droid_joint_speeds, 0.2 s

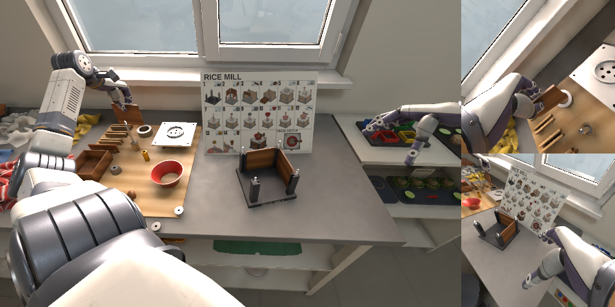R joints 79 4 -39 46 84 -92 -19, 640 21 220, -39 19 -90, 45 89 0, 96, tips 15 -12 123, 21 106 124, 4 106 125, -13 107 122, -28 104 102. L joints -19 66 62 71 60 -80 -15, 329 805 142, -1 2 -100, -87 -49 0, 1, tips 16 -40 123, 23 -57 124, 7 -55 125, -10 -43 56, -22 -42 51. Torso joints 674. Base. Camera 111 56 540, 53 49 -69, 68 -74 0

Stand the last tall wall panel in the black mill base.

[0.01, -0.01, 0.00, -0.02, 0.00, 0.00, -0.01, 0.00, 0.000, 0.000, 0.000, 0.000, 0.000, 0.000, 0.000, 0.000, 0.000, 0.000, 0.000, 0.000, 0.000, 0.000, 0.000, -0.10, -0.23, 0.05, 0.81, 0.19, -0.30, 0.12, 1.00, 0.000, 0.000, 0.000, 0.000, 0.000, 0.000, 0.000, 0.000, 0.000, 0.000, 0.000, 0.000, 0.000, 0.000, 0.000, -0.002, 0.000, 0.000, 0.00]
